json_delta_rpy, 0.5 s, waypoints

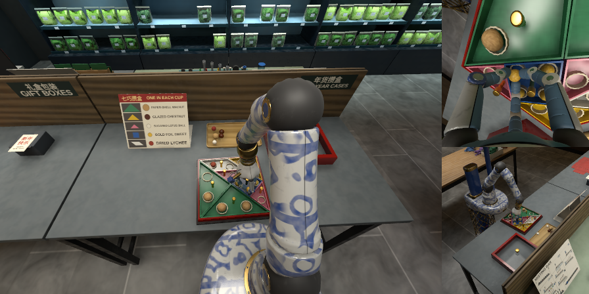R 387 10 49, -24 -10 -97, 96 11 -25, 17, tips 0 -17 146, 13 8 145, -14 9 146. Base. Camera 18 147 750, 65 -3 -76, -5 -100 0

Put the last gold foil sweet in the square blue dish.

{"arm": {"position": {"x": -0.3, "y": 0.2, "z": -7.0}, "rotation": {"roll": 0.0, "pitch": -0.1, "yaw": 0.1}, "grip": 0.01, "thumb": {"thumb_x": 0.0, "thumb_y": 5.1, "thumb_z": -2.1}, "index": {"index_x": -5.7, "index_y": -3.2, "index_z": -2.6}, "middle": {"middle_x": 7.8, "middle_y": -4.5, "middle_z": -4.0}}, "base": {"forward": 0.0, "left": 0.1, "turn_left": 0.0}}
